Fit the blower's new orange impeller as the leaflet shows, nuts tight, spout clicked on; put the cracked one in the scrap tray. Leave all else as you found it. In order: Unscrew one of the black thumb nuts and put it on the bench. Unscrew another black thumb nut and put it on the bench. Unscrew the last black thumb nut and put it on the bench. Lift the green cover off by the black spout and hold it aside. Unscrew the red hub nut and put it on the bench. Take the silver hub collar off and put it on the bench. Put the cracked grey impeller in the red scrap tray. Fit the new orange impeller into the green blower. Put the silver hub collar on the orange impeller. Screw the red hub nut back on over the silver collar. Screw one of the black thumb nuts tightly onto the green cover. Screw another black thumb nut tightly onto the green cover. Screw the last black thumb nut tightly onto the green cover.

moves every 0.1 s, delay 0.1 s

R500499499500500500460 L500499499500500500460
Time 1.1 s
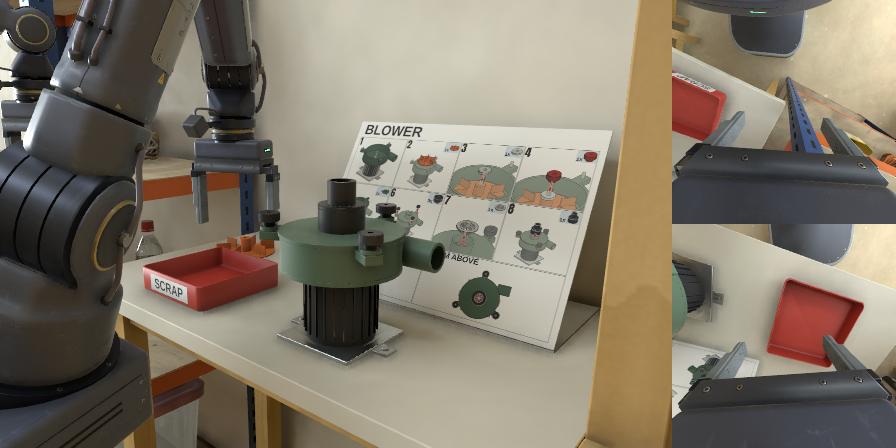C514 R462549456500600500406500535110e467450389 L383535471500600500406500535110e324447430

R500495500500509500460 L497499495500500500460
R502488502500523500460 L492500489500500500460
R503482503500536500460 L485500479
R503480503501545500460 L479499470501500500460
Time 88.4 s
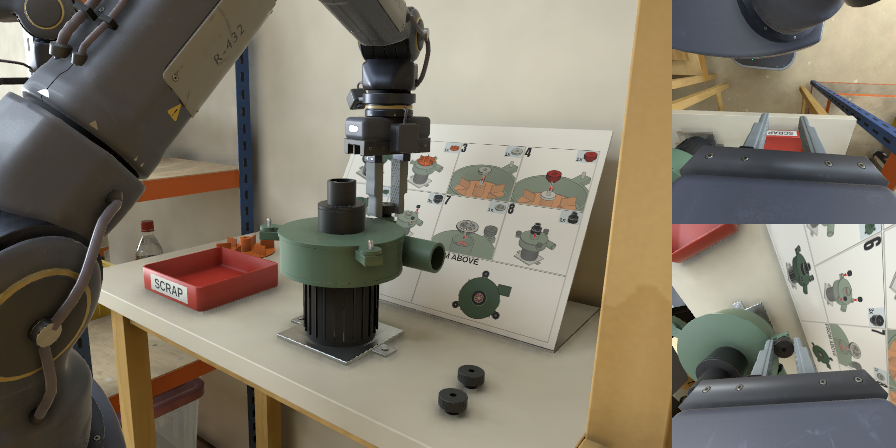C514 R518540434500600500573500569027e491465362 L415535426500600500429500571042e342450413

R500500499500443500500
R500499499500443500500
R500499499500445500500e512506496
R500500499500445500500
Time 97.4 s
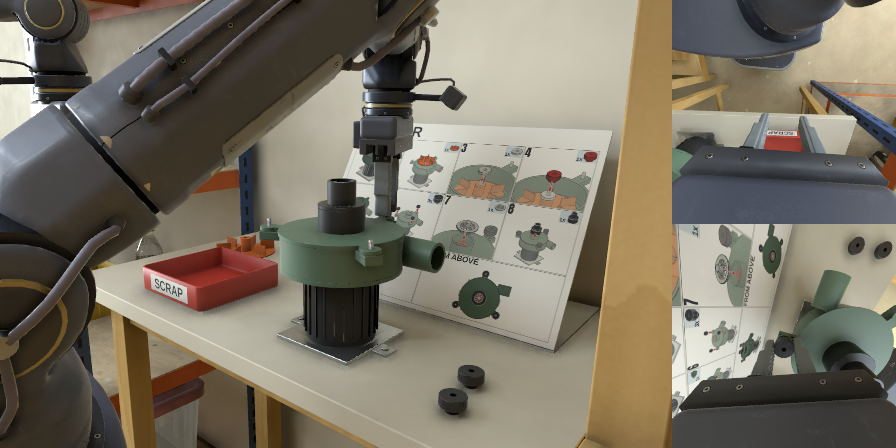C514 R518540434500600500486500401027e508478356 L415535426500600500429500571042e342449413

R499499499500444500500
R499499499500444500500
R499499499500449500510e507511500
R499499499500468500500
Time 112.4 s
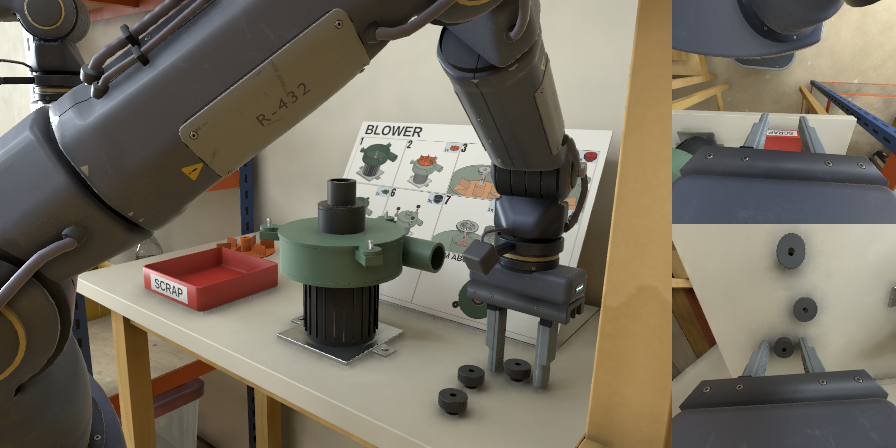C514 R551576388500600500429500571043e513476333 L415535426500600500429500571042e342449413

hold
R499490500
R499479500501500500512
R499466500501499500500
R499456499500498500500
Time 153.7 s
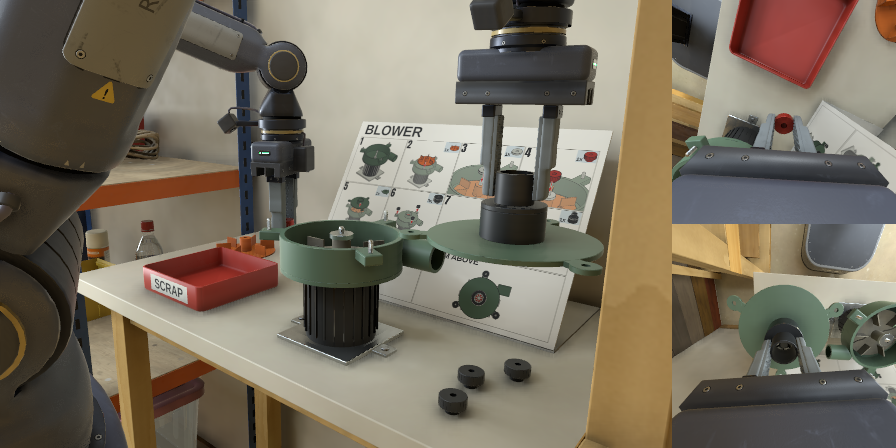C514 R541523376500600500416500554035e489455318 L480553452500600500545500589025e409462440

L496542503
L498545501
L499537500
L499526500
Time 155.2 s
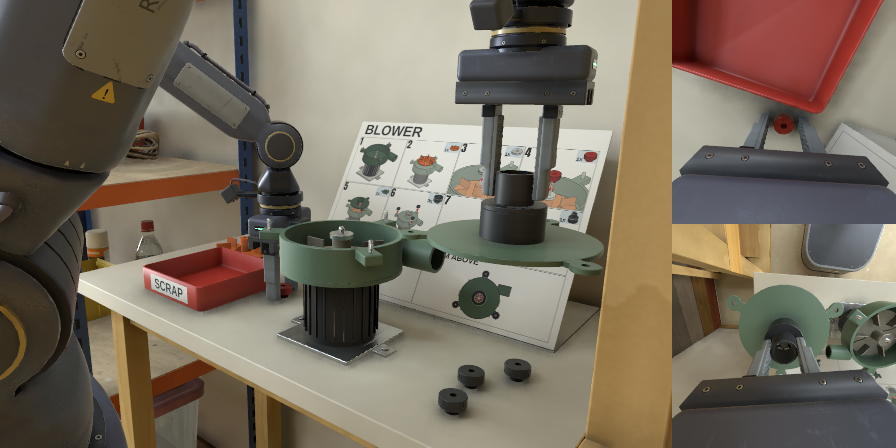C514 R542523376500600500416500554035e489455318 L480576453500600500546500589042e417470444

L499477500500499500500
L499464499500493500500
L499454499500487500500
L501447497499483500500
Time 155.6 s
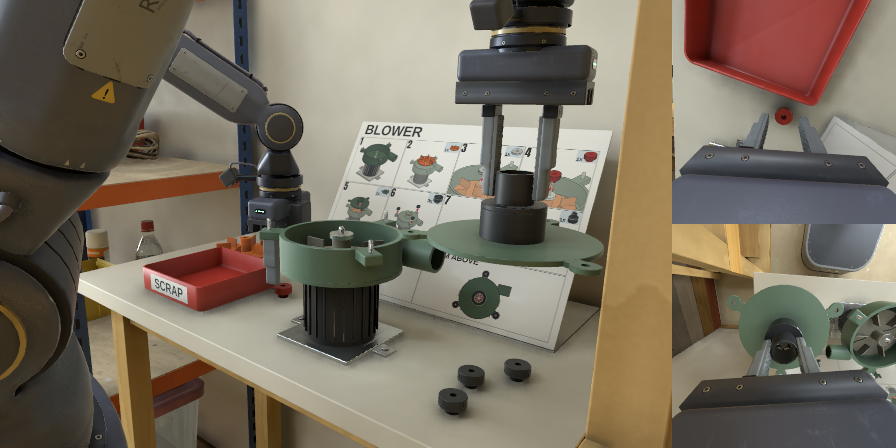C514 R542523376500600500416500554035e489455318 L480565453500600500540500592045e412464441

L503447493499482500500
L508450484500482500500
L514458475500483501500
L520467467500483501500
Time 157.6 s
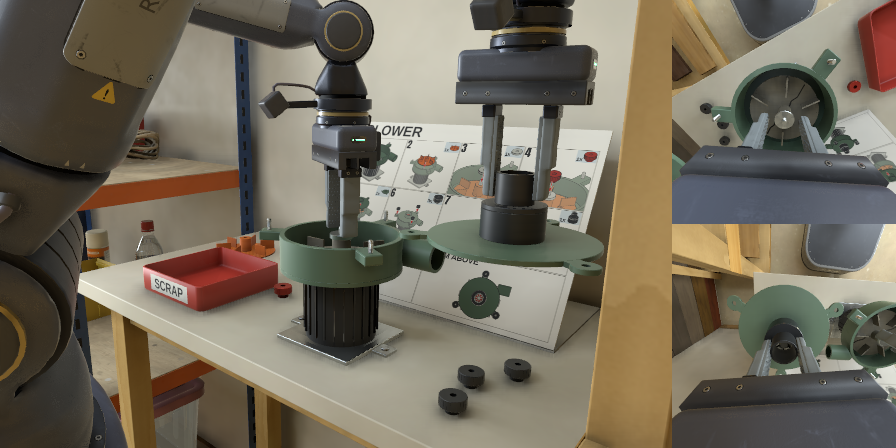C514 R542523376500600500416500554035e489455318 L502543416500600500470500596045e426463418

hold
L499499500500500500497
hold
L499499500500500500497
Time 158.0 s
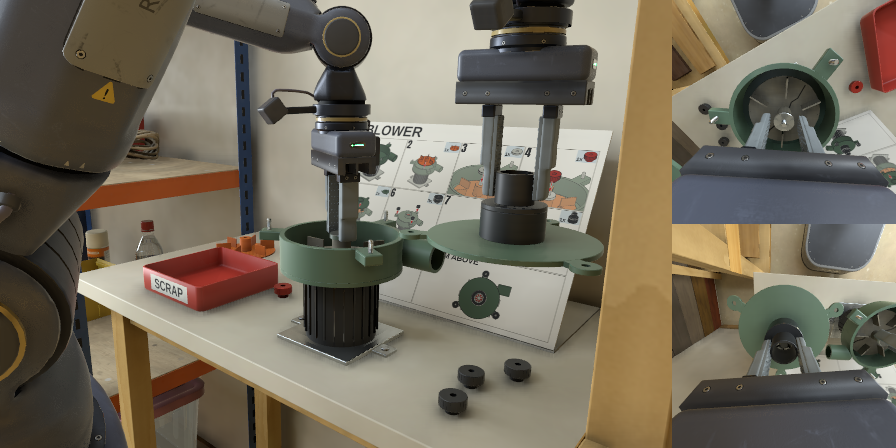C514 R542523376500600500416500554035e489455318 L502544416500600500470500595039e426463418

L498499500
L498499500500500500497
hold
L499499500500500500497
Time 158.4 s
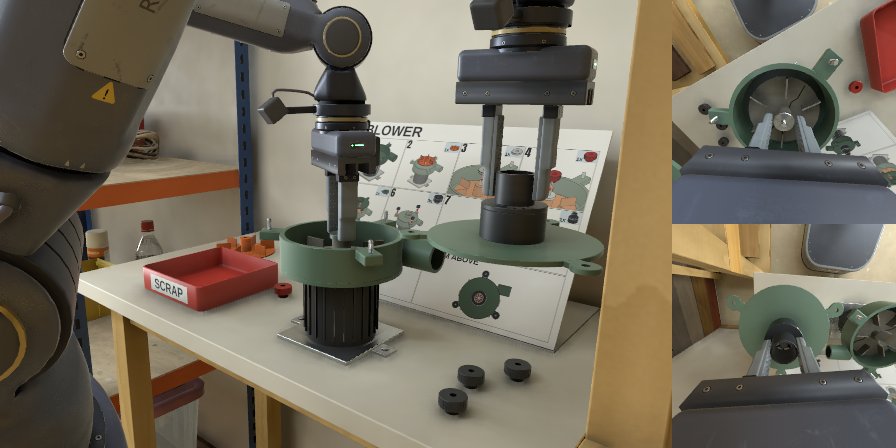C514 R542523376500600500416500554035e489455318 L502543416500600500470500595033e426463418

hold
L498500500500500500497
hold
L499499500500500499497
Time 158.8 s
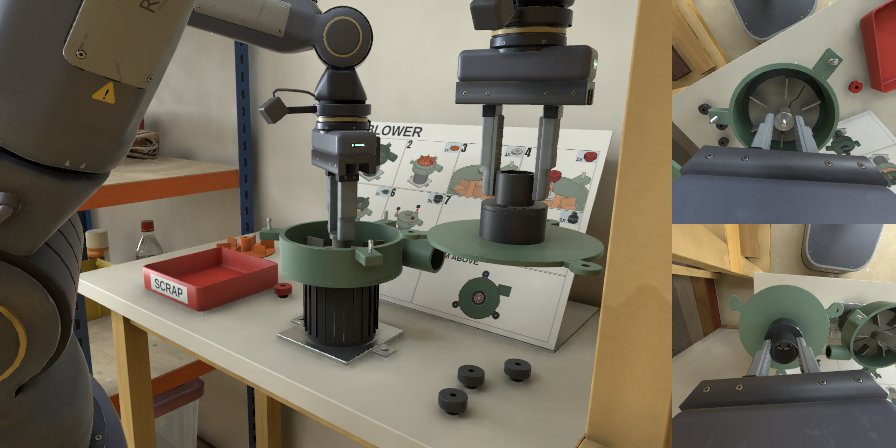C514 R542523376500600500416500554035e489455318 L502543416500600500470500595028e426463418

L499499500
L498499500500500500497
hold
hold
L499493499
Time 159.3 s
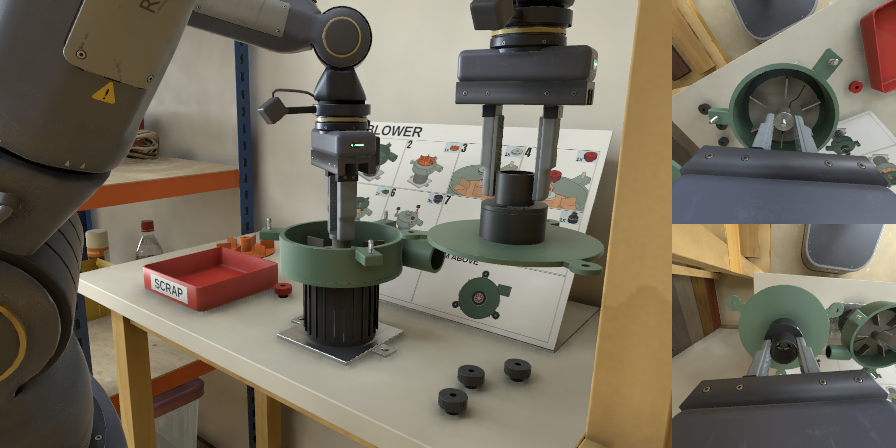C514 R542523376500600500416500554035e489455318 L502543416500600500470500595027e426463418

L498486500
L495479501500503500500
L489476503500506500500
L473480508500510500500
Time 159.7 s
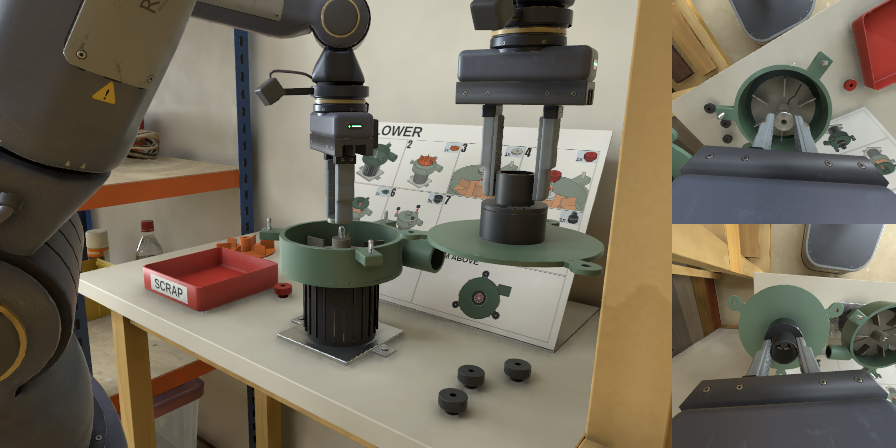C514 R542523376500600500416500554035e489455318 L500536417500600500474500597027e423461418

L457486513500515500500
L449493516500518500500
L449501516500518500500
L449509516500518500500
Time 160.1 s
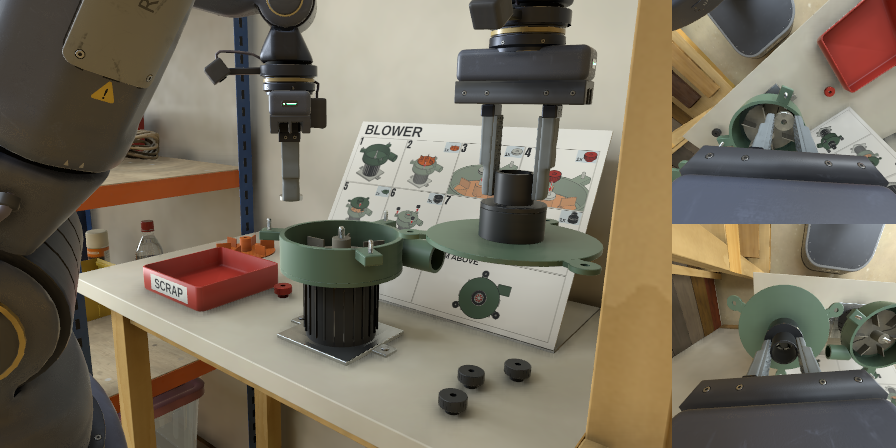C514 R541523376500600500416500554035e489455318 L480533424500600500499500600027e404452424

L452517515500518500500
L458528513500518500500
L468537510500517500500
L479545506501517501500
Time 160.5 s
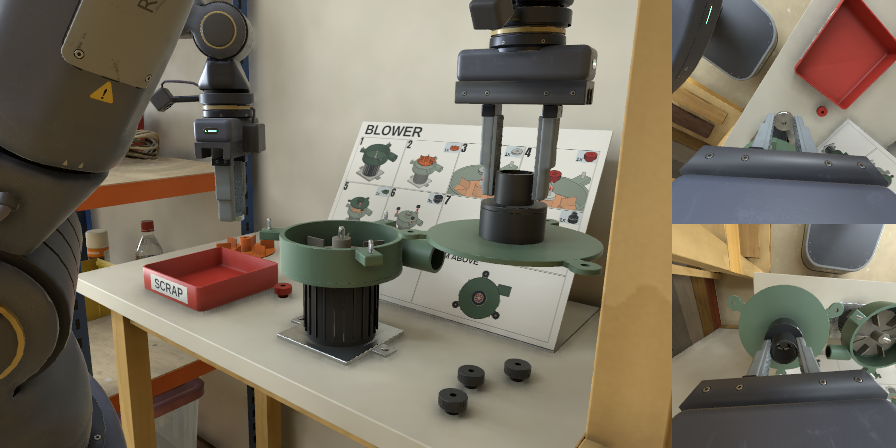C514 R541523376500600500416500554035e490455318 L463545430501600500526500597027e392450429

L488550503501518501500
L495551501500518500500
L498549500500516500500
L498539500500512500500
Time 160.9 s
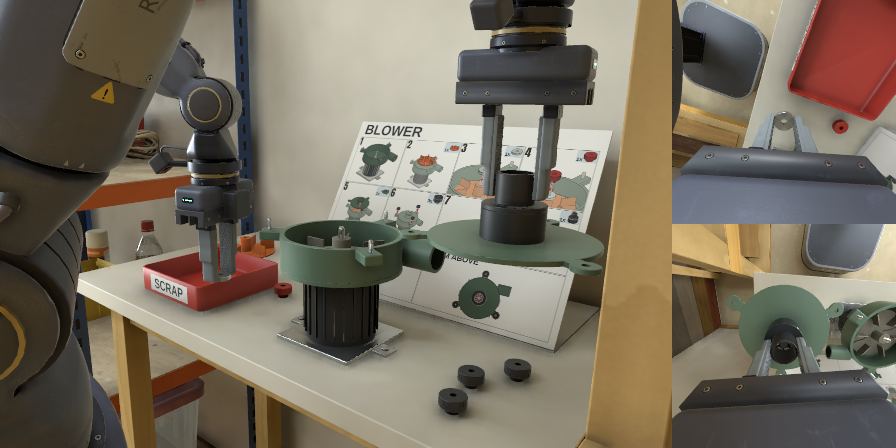C514 R542523376500600500416500554035e490455318 L460567431500600500551500586027e402455434

L498529500500508499500
L499519500
L499510500500501500517
L499503500
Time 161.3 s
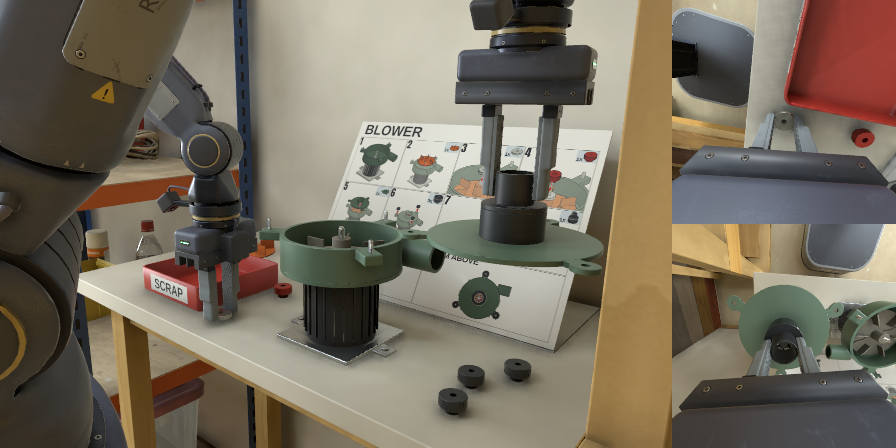C514 R542523376500600500416500554035e489455318 L460577431500600500557500582027e408459436

hold
hold
hold
hold
L499490500
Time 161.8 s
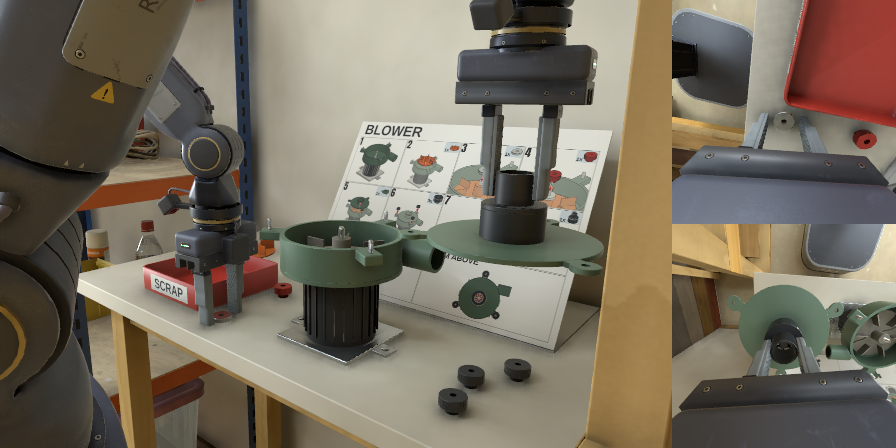C514 R542523376500600500416500554035e489455318 L460577431500600500557500582044e408459436

L499480500500499500497
L499467500500493499500
L499457499500487500500
L499452499500484500500
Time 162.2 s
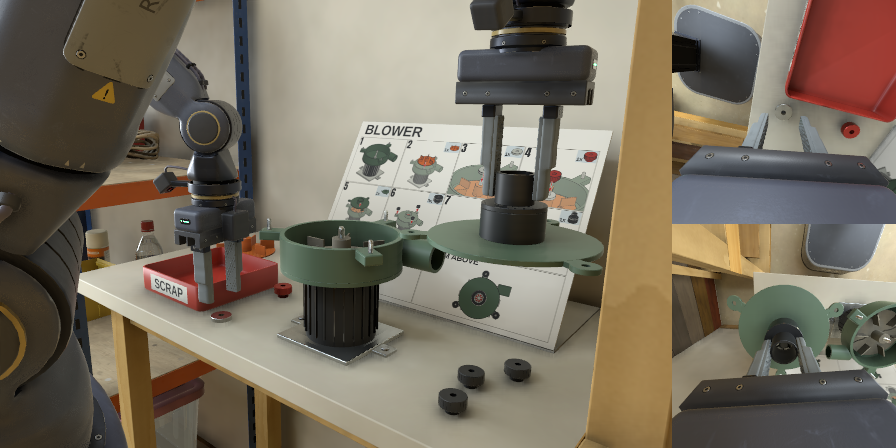C514 R541523376500600500416500554035e489455318 L460564431500600500548500588041e400454433

L501451499500483500497
L506452498500483500500
L514454495500483500497
L525460491500482501500
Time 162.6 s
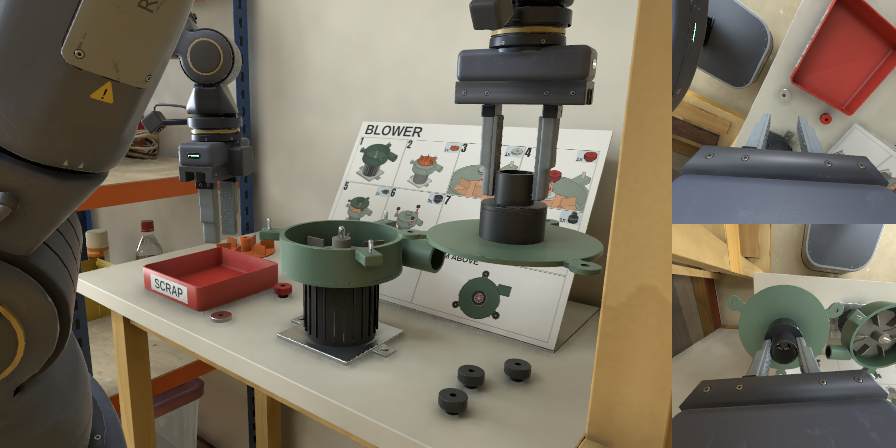C514 R541523376500600500416500554035e490455318 L463543430501600500524500597035e392450428

L534469488500482501500
L541481486500482500500
L544490485500483500500
L546496485500483500500
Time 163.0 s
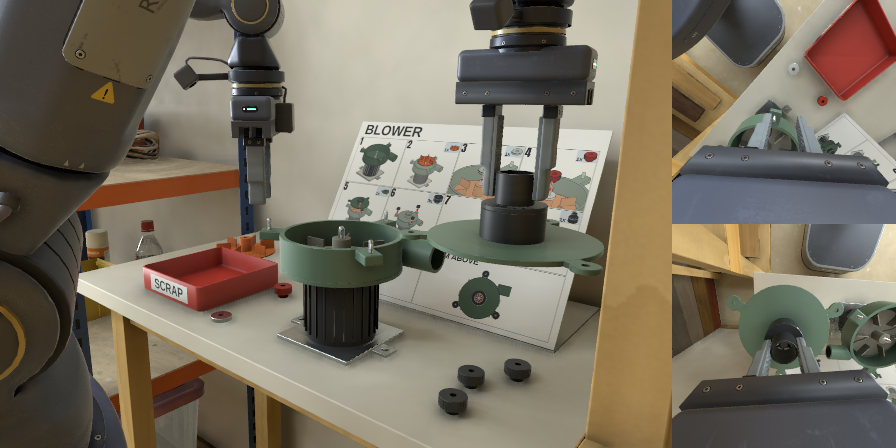C514 R542523376500600500416500554035e490455318 L480533423500600500497500600035e405452424

L547500485500483499500
L543505486500484499500
L536509488500486499500
L522513492500491499500
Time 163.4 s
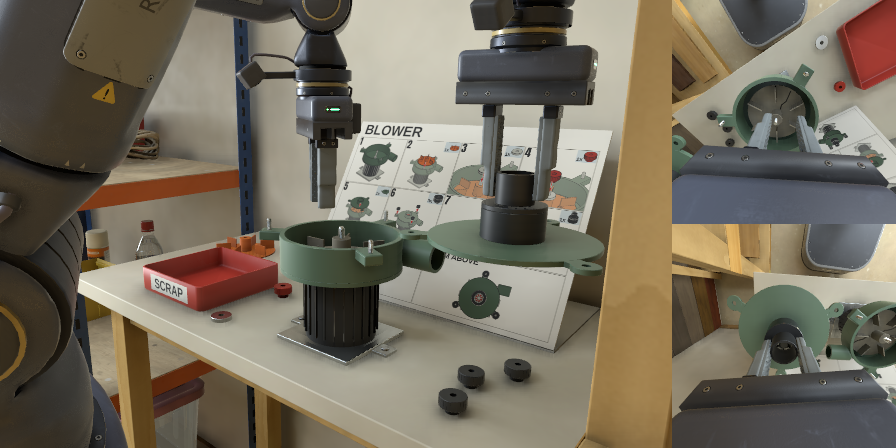C514 R542523376500600500416500554035e489455318 L500535417500600500473500596035e423460418

L507514497
L499508500
L498502501
L499500500
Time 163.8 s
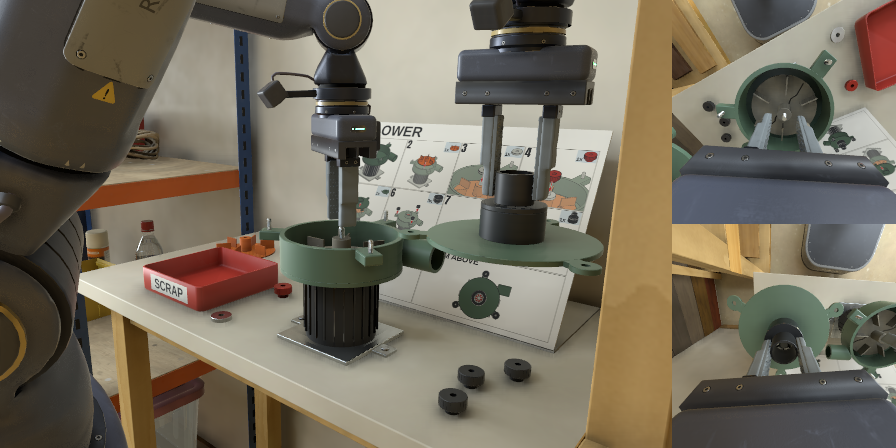C514 R541523376500600500416500554035e489455318 L502539416500600500470500595035e425462418

hold
hold
L498499500
L498502500
L498507500
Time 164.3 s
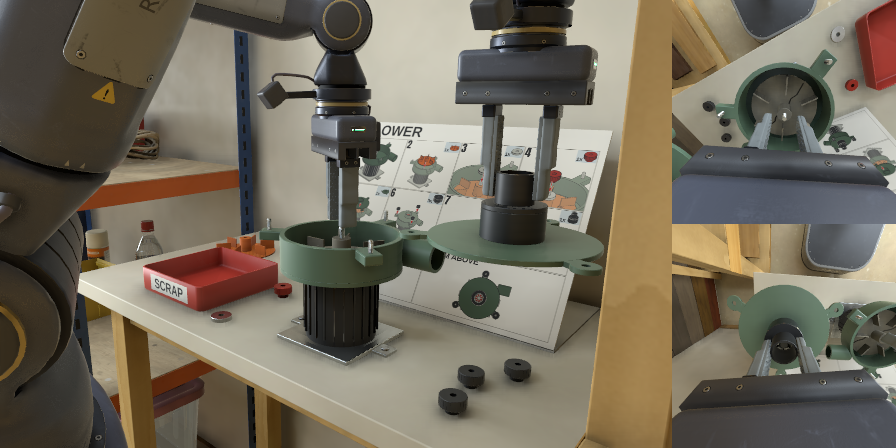C514 R542523376500600500416500554035e489455318 L502539416500600500470500595035e425462418

L498513500
L499516500
L499514500
L498510500
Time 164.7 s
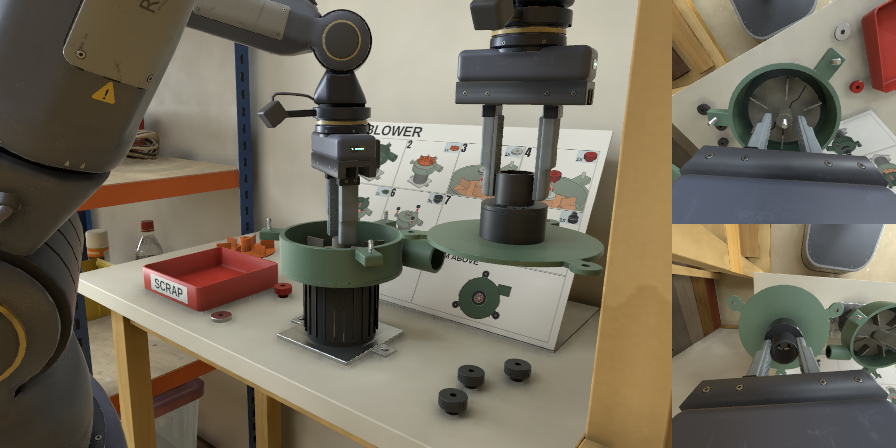C514 R542523376500600500416500554035e489455318 L502546416500600500470500596035e427464418

L498505500500500500465
hold
hold
hold
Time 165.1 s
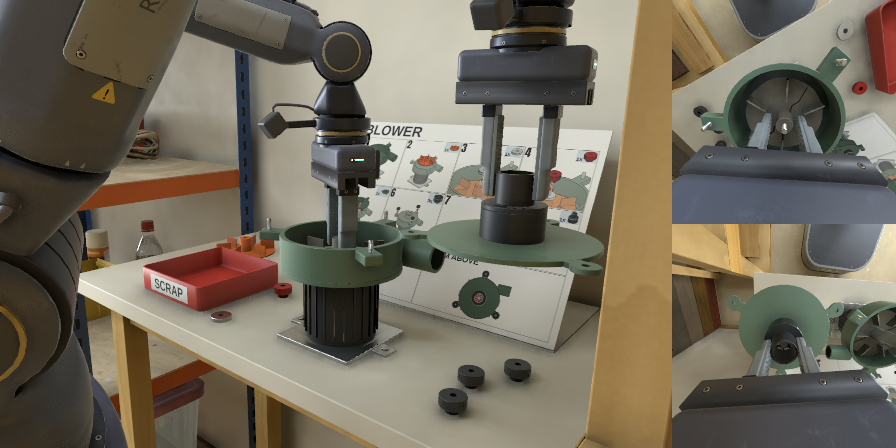C514 R542523376500600500416500554035e489455318 L502547416500600500470500596034e427464418

hold
hold
hold
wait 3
L499493500
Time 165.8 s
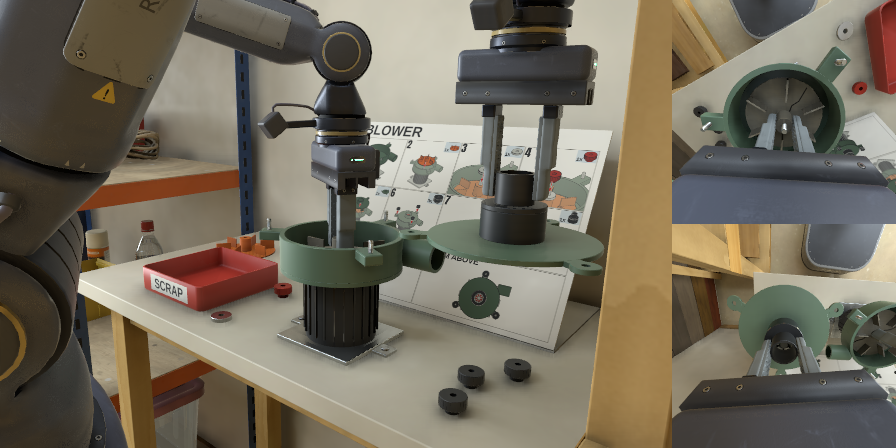C514 R542523376500600500416500554035e489455318 L502547416500600500470500596022e427464418

L499486500
L499482500
L499481500
L498480500
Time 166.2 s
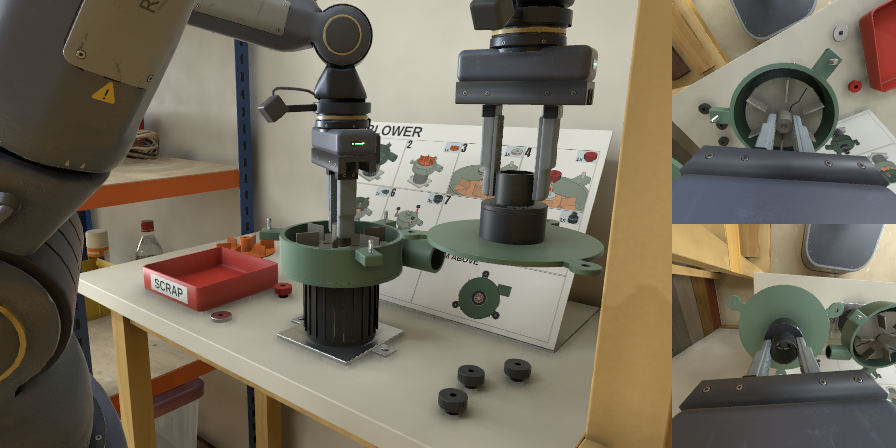C514 R542523376500600500416500554035e489455318 L502541416500600500470500595022e425463418

L498480500
L497476501
L493472505500499500500
L480476515500498500500
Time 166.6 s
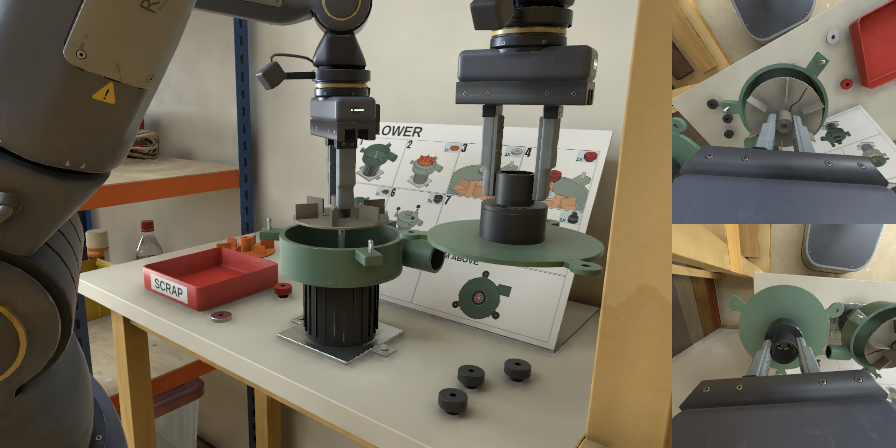C514 R542523376500600500416500554035e489455318 L501531417500600500470500595022e423460418

L468484526500498500500
L461494533500498500500
L459505534500497500500
L460511533500497500500
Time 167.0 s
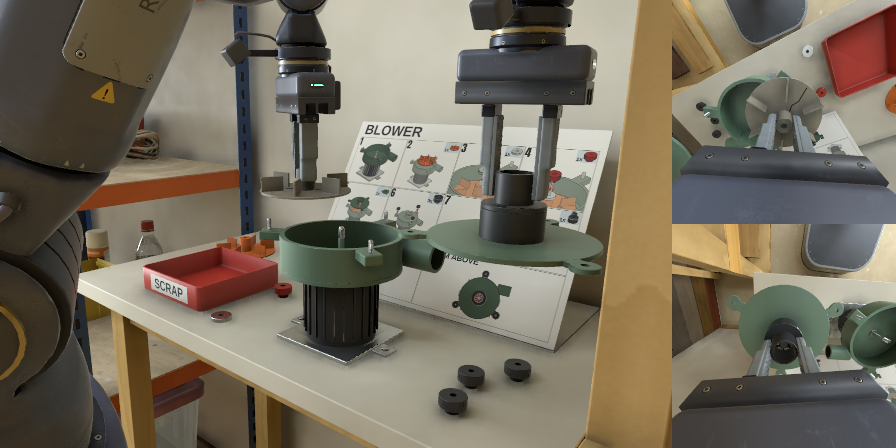C514 R541523376500600500416500554035e489455318 L486528430500600500466500594022e409454424

L460513533500498500500
L459513533500498500500
L459513533500497500500
L460515533500497500500
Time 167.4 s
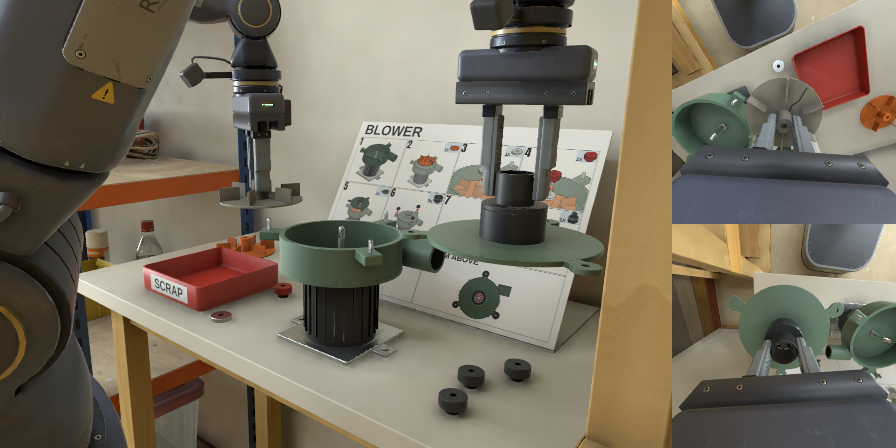C514 R542523376500600500416500554035e489455318 L469534445501600500463500593022e396451429

L462517532500498501500
L464523530500498501500
L468530526500497500500
L475536520
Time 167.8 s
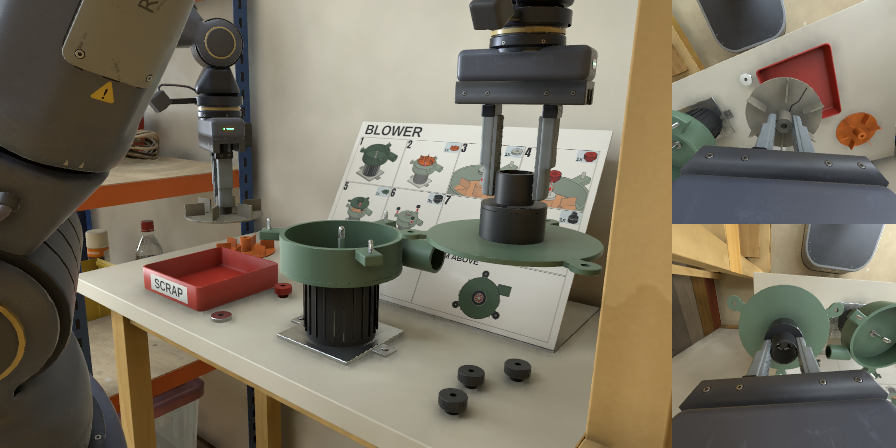C514 R541523376500600500416500554035e489455318 L454545459500600500459500591022e389451433

L483538513500498500500
L491531507
L496521502501499500500
L498510500
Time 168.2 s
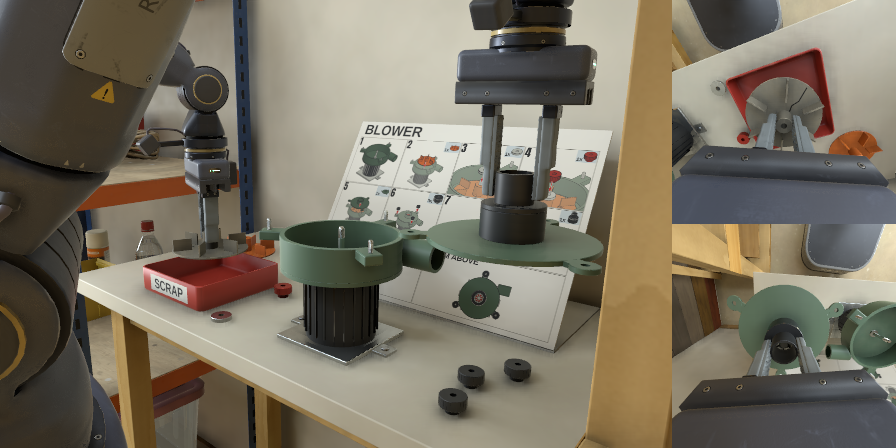C514 R542523376500600500416500554035e489455318 L450559463500600500457500590022e392453437

hold
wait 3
L500499499
hold
hold
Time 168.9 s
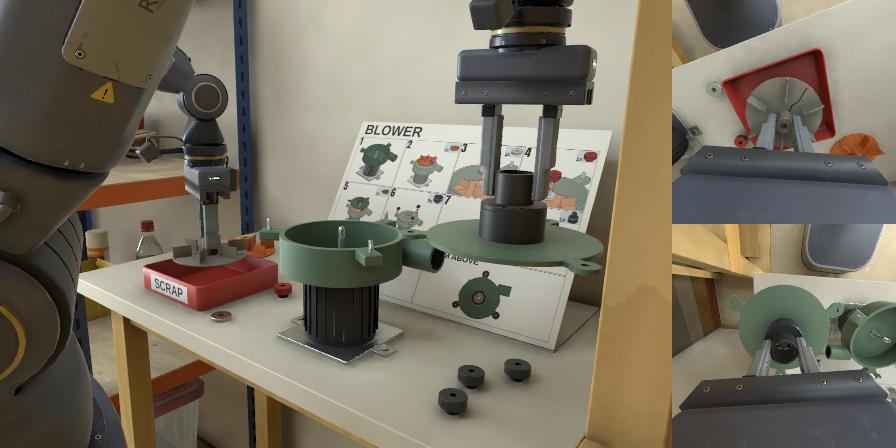C514 R541523376500600500416500554035e489455318 L450559463500600500457500590022e392454437

hold
L499510500
L498520501
L498525501
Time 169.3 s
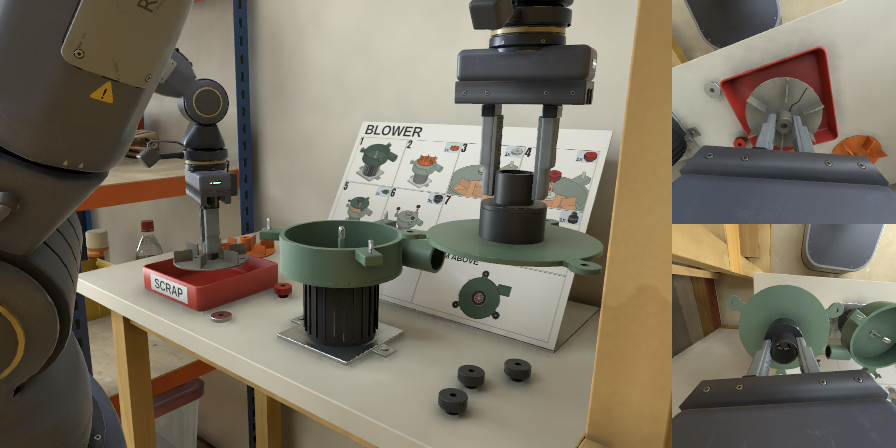C514 R541523376500600500416500554035e489455318 L450564463500600500457500590022e395455438

L499524500
L499518499
L498511499500500500514
L499504500
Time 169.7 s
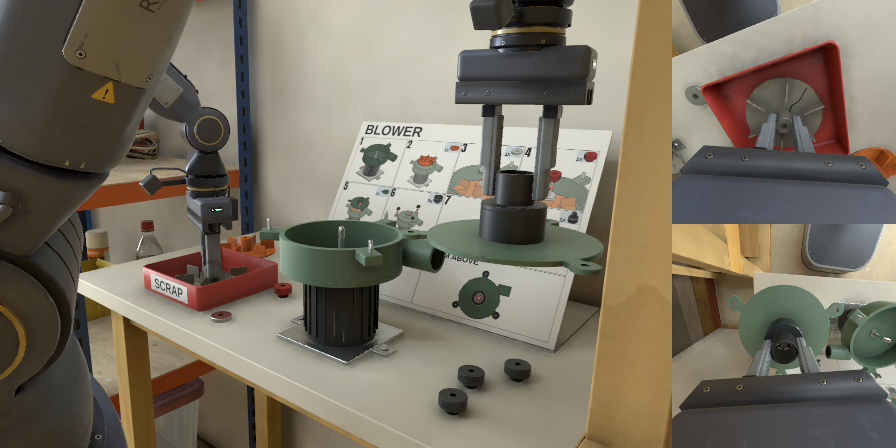C514 R541523376500600500416500554035e489455318 L450572463500600500457500590022e399458441

L499501500
hold
hold
hold
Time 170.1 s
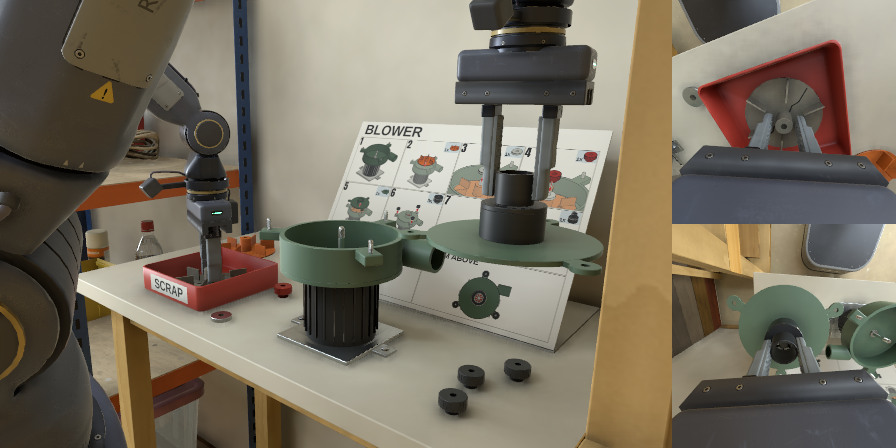C514 R542523376500600500416500554035e489455318 L450573463500600500457500590036e399458441

hold
hold
L499490500
L499481501500500499496
L500471506
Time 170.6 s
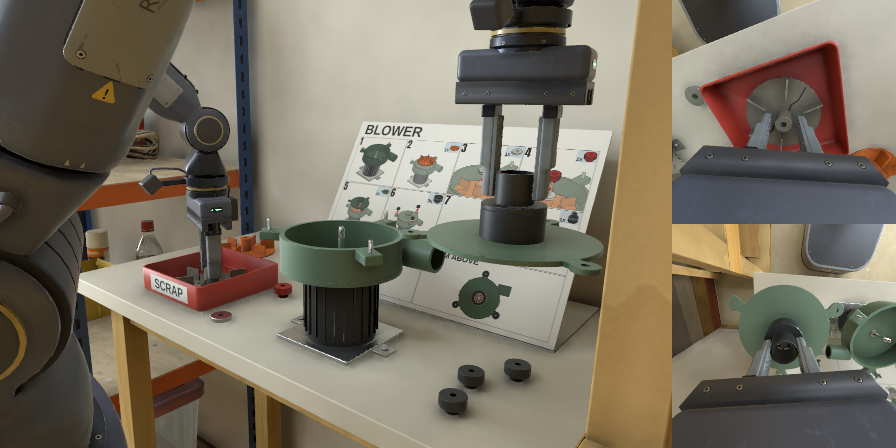C514 R541523376500600500416500554035e489455318 L450569463500600500457500590036e397457440

L500466515500500500500
L501472528
L502483539
L502493546
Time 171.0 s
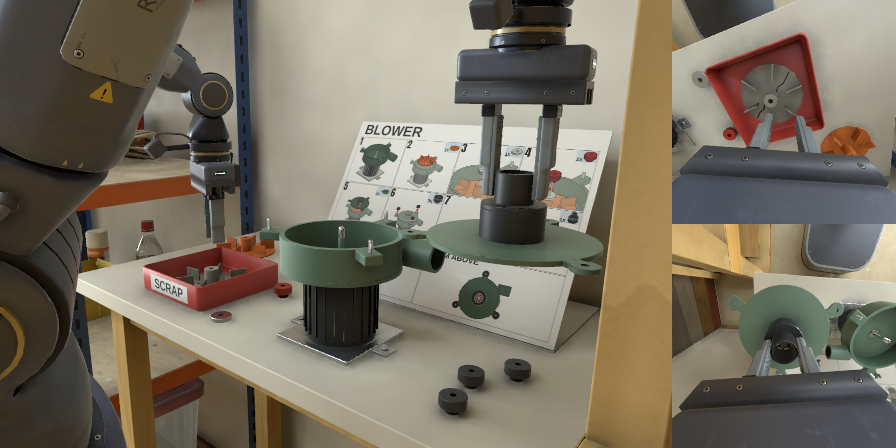C514 R541523376500600500416500554035e489455318 L451557475500600500457500590032e394456441

L502499547
L503502547
L503503549
L503504548
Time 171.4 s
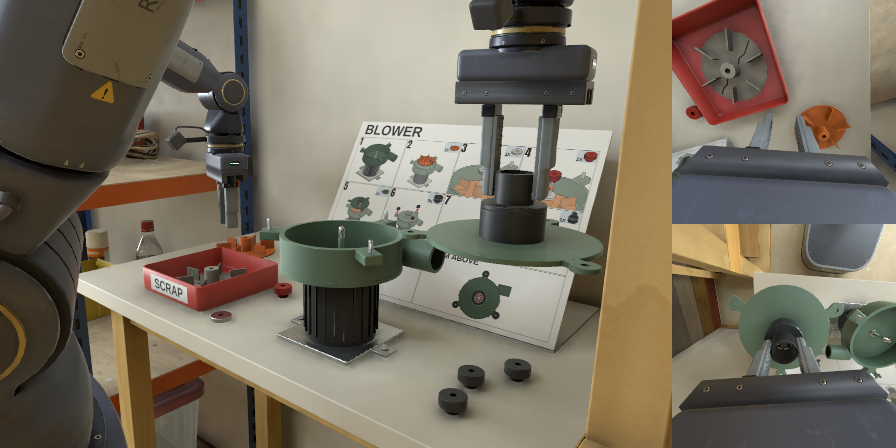C514 R541523376500600500416500554035e489455318 L453558496500600499457501590032e399465451

L502506546
L502509542
L502512537
L501514521
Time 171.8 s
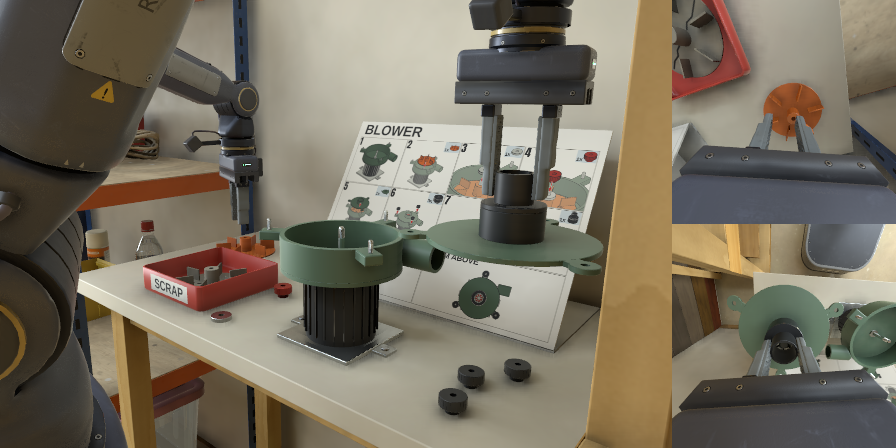C514 R541523376500600500416500554035e489455318 L455562515500600499457501590032e405478460

L500514506
L499508500
hold
hold
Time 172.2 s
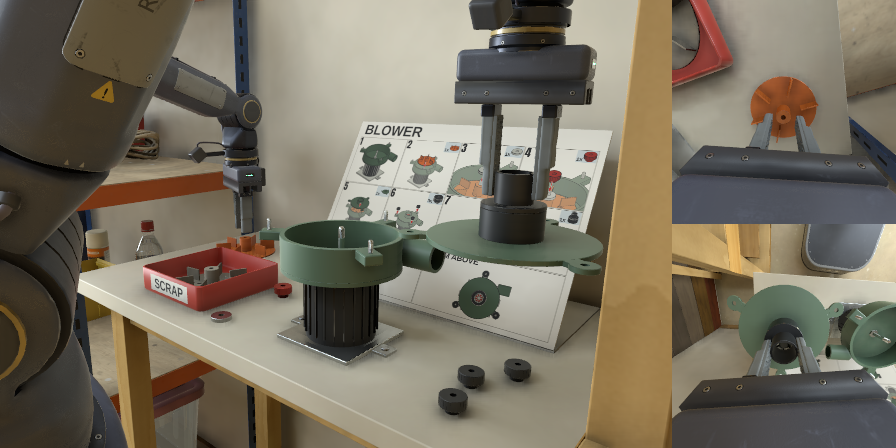C514 R541523376500600500416500554035e489455318 L455566517500600500457500590032e406480462

hold
L501508499
L502517499
L501518499
L500513499500500500468
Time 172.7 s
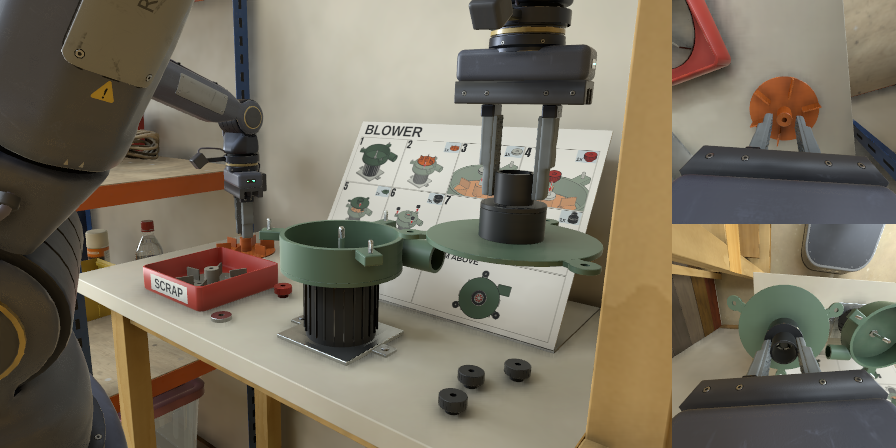C514 R541523376500600500416500554035e489455318 L456571517500600500457500590032e407483463

L499506500
hold
hold
L499499499
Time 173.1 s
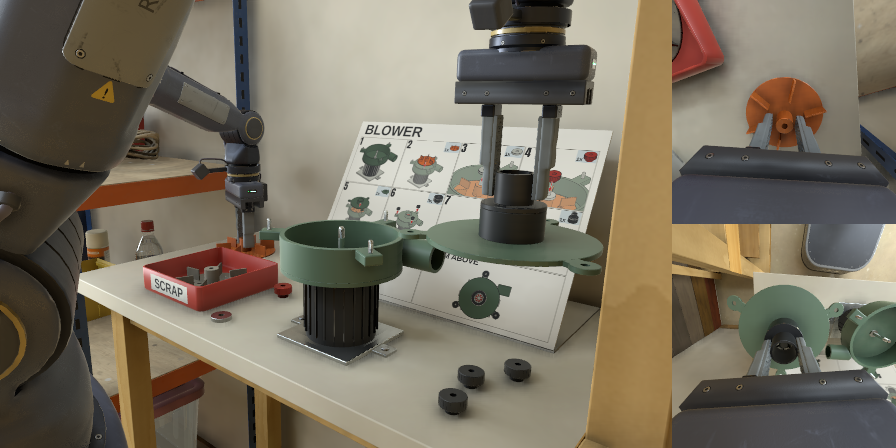C514 R541523376500600500416500554035e489455318 L456574517500600500457500590023e407484463

hold
hold
hold
L499489499
L500478497
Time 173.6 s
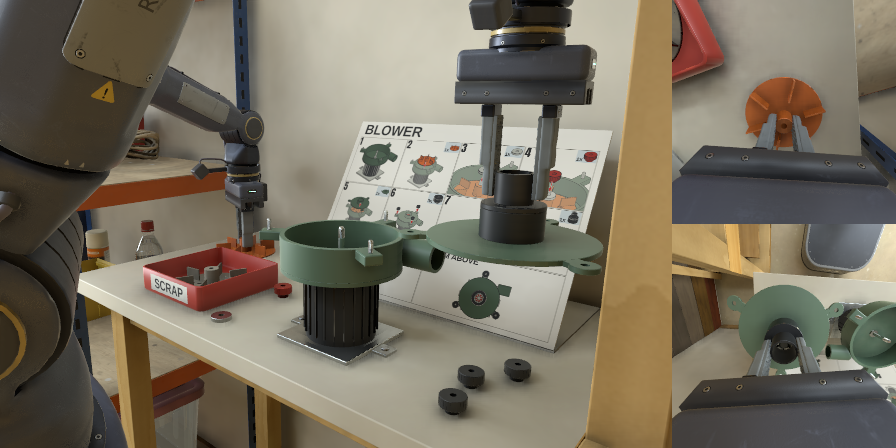C514 R541523376500600500416500554035e489455318 L456573517500600500457500590021e407483463

L504467490
L509461481500501500500
L514463470500502500500
L517470462
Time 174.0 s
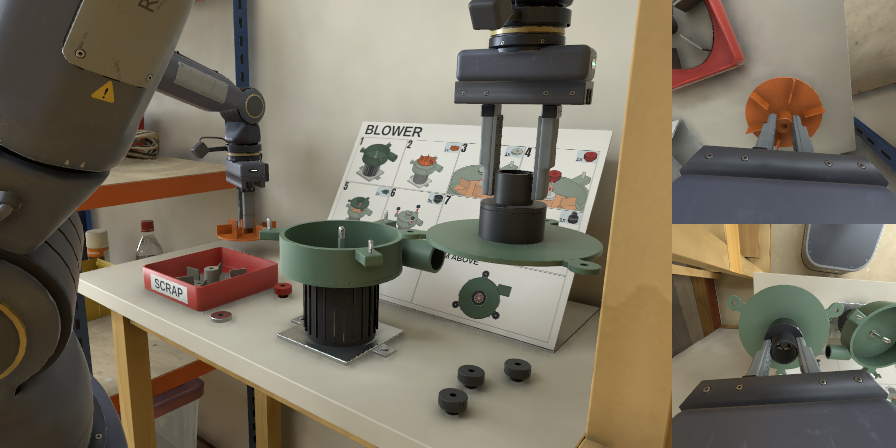C514 R541523376500600500416500554035e489455318 L459559511500600500458500591021e406474456

L520475457500502500500
L520479455
L521482454499502500500
L521483454499502500500
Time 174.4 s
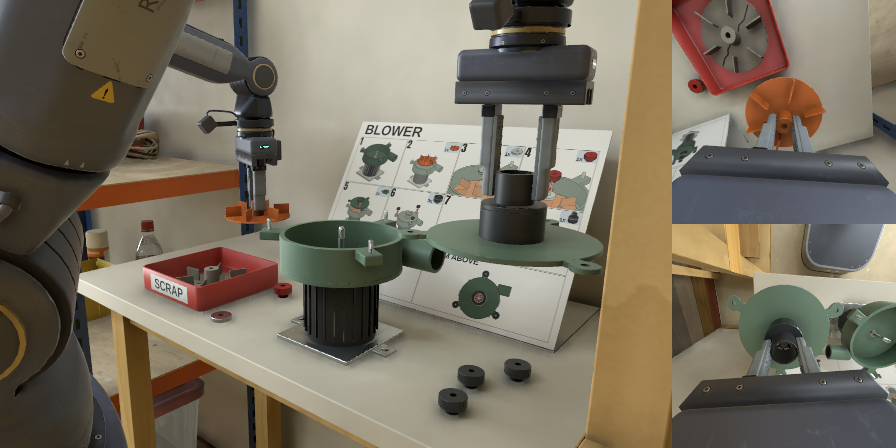C514 R541523376500600500416500554035e489455318 L467549492500600501460500592021e406465447

L521482454500502500500
L521482454
L521483455500502500500
L521482455
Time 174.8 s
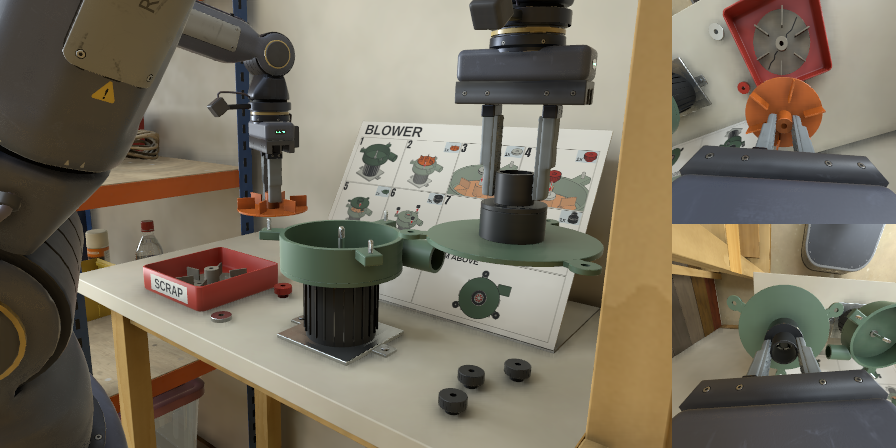C514 R541523376500600500416500554035e489455318 L476542471500600501463500593021e408460438

L520482454499502500500
L521482454
L521483455500502500500
L521483455
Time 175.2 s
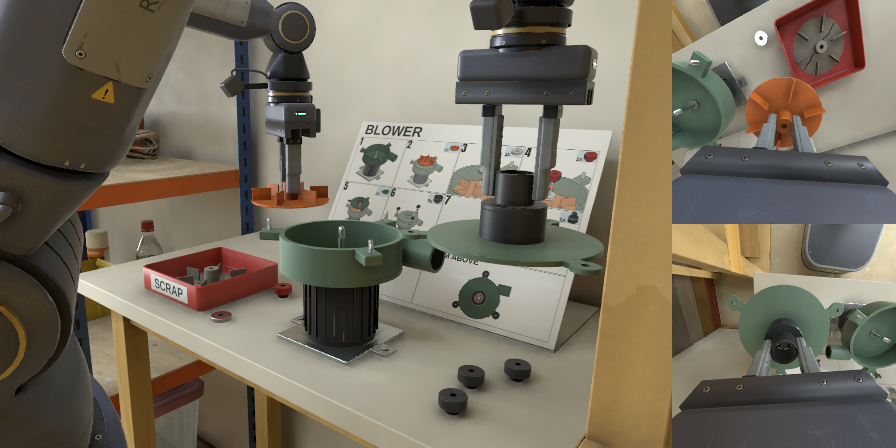C514 R542523376500600500416500554035e489455318 L486534451500600500465500594021e412458430

L521483454500502500500
L520483454499502500500
L521487453499502499500
L520495456
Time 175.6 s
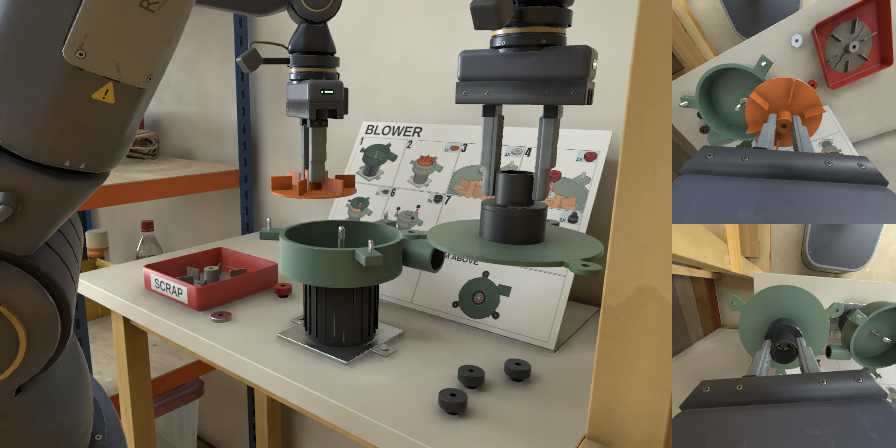C514 R542523376500600500416500554035e489455318 L495527431500600500468500595021e418458422

L516508464500501500500
L512519473500502500500
L506521485
L500516495
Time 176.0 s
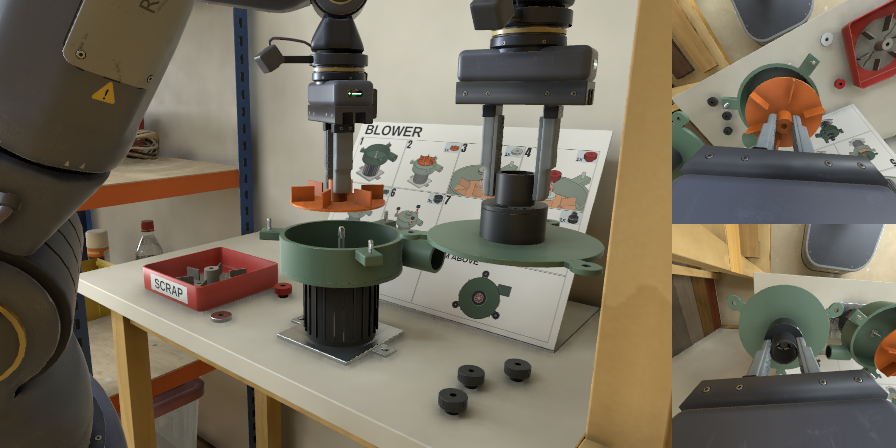C514 R542523376500600500416500554035e489455318 L502532416499600500470500595021e424461417

L498507500
hold
hold
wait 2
L498499500
